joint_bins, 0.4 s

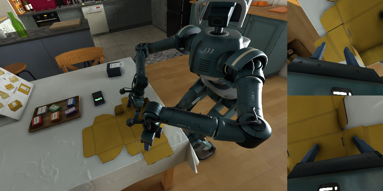R joints 86 11 -96 83 64 -77 76, 548 7 777, 39 0 -92, 1 -100 0, 110. L joints 81 48 -79 88 85 -87 0, 532 251 815, 10 -9 -99, -64 -77 0, 60. Torso joints 253. Base. Camera 625 580 1392, -21 -73 -66, -93 35 -9

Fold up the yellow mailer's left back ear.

128 128 128 128 128 128 128 255 129 99 127 81 128 119 163 150 128 128 128 128
